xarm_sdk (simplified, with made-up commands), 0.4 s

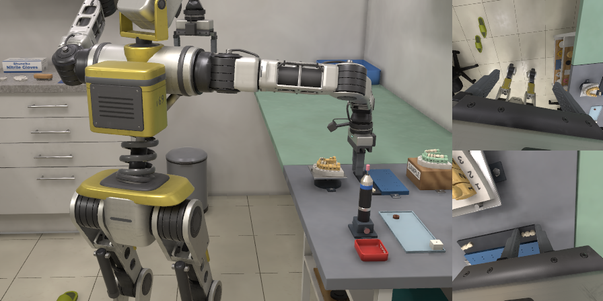R 376 -538 19, 0 0 -100, 94 33 0, 32. L 404 -3 334, 0 0 -100, 0 -100 0, 110. Base. Camera -1240 -626 612, 90 29 -32, 30 -95 0
right.set_servo_cartesian([375.8, -537.7, 19.4, 180.0, 0.0, 109.3])
right.set_gripper_position(244)
left.set_servo_cartesian([403.6, -2.5, 334.2, 179.9, -0.1, 0.1])
left.set_gripper_position(850)
base.move(0.0, 0.0, 0.0)

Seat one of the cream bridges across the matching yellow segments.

right.set_servo_cartesian([375.8, -537.7, 31.2, 180.0, 0.0, 105.5])
right.set_gripper_position(198)
base.move(-0.1, 0.1, 0.0)
